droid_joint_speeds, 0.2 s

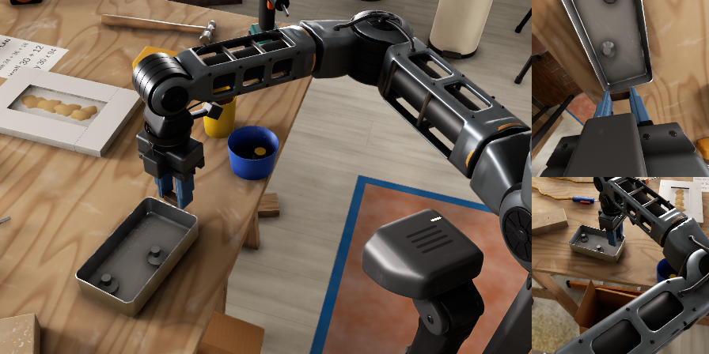R joints 48 90 -86 100 91 -95 -24, 853 -19 956, -1 -1 -100, 97 -24 -1, 32. Torso joints 271. Camera 500 580 1690, 22 -67 -71, -94 -35 4

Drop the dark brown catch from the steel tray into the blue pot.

[0.48, -0.07, 0.05, 0.16, -0.05, -0.05, -0.05, 0.76, 0.004]
